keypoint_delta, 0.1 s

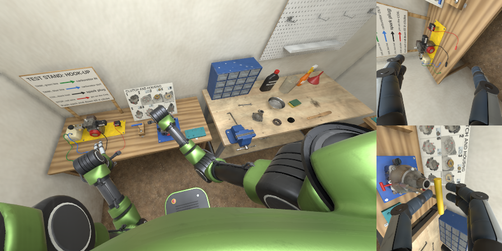R -179 692 511, -21 59 78, -16 -81 57, 25, tips 0 -22 146, 12 21 146, -12 20 146. L -457 686 236, -46 65 61, 39 76 -51, 126, tips 0 75 145, 12 -74 147, -12 -74 147. Base. Head -12 58. Camera 1834, 0 85 53, 100 0 0

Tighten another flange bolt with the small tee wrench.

R500500500499492505502508494t500506500i500496500m500497500 L500500500 B500500500
